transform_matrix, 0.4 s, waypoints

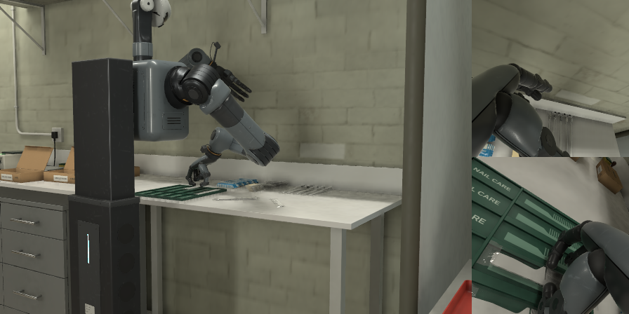R 410 98 26, -4 -1 -100, 6 100 -1, 9, tips 17 29 108, 25 63 109, 6 45 64, -14 42 56. L 592 22 418, 7 -86 -51, -90 -28 35, 96, tips 17 13 122, 29 -106 123, 6 -107 125, -18 -107 121. Base. Camera -1078 -1301 308, 77 63 -8, 63 -78 0
right matrix: -0.997 0.061 -0.041 0.410 0.061 0.998 -0.009 0.098 0.041 -0.011 -0.999 0.026; gripper: 0.009; thumb: 0.017 0.029 0.108; index: 0.025 0.063 0.109; middle: 0.006 0.045 0.064; ring: -0.014 0.042 0.056
left matrix: 0.439 -0.896 0.073 0.592 -0.427 -0.280 -0.860 0.022 0.790 0.346 -0.505 0.418; gripper: 0.096; thumb: 0.017 0.013 0.122; index: 0.029 -0.106 0.123; middle: 0.006 -0.107 0.125; ring: -0.018 -0.107 0.121
base: 0.000 0.000 0.000

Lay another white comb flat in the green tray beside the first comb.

right matrix: -0.997 0.069 -0.039 0.410 0.070 0.998 -0.007 0.098 0.038 -0.010 -0.999 0.020; gripper: 0.000; thumb: 0.018 0.037 0.104; index: 0.024 0.055 0.106; ring: -0.013 0.042 0.056
left matrix: 0.439 -0.896 0.073 0.591 -0.427 -0.280 -0.860 0.022 0.791 0.346 -0.505 0.418
